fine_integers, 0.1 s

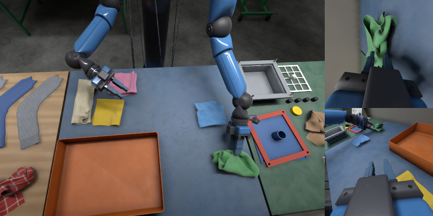R 431 -132 135, 44 82 -37, 88 -47 1, 29. L 656 379 43, 81 3 -59, -59 -2 -81, 26. Base. Camera 738 10 704, -39 5 -92, 0 100 6
43060,-13189,13492,-18991,-11402,-12887,2889,65573,37884,4287,-16764,16225,-8307,2626,0,0,0

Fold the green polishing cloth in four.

43056,-13188,13490,-18991,-11402,-12887,2890,65272,37902,3954,-16762,16224,-8304,3226,-1,-2,-1
